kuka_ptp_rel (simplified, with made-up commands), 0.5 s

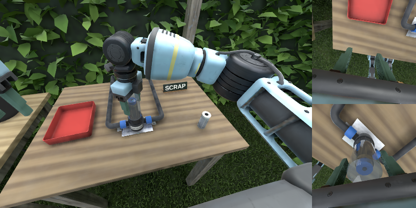R joints 123 8 -83 78 93 -98 -165, 531 4 144, 0 -1 -100, 82 -57 1, 72. L joints 127 54 -69 106 103 -115 -126, 461 290 246, -1 0 -100, -3 -100 0, 52. Torso joints 387. Base. Camera 201 -17 454, 70 -15 -69, -21 -98 0

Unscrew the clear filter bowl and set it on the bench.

R: PTP_REL {A1 0.95, A2 0.17, A3 -0.34, A4 0.03, A5 0.98, A6 0.23, A7 52.18}
L: PTP_REL {A1 0.61, A2 -0.16, A3 0.30, A4 -0.20, A5 0.31, A6 -0.47, A7 0.14}
SET_torso({t1 -3.7})
